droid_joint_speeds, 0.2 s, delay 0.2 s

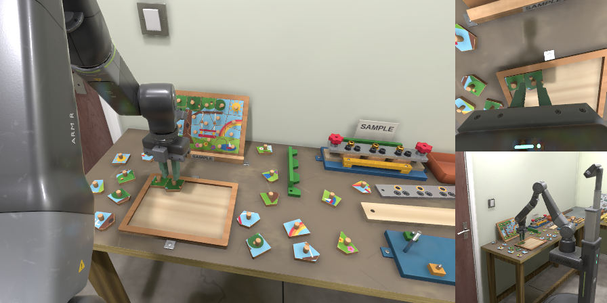R joints -14 43 95 0 42 20, 524 46 854, 0 0 -100, -12 -99 0, 23. Torso joints 449. Base. Camera 27 -186 1331, 79 12 -60, 16 -99 2

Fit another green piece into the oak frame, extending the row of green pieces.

[-0.36, 0.08, -0.16, 0.00, 0.07, 0.74, 0.79, 0.000, 0.000, 0.000, 0.00]
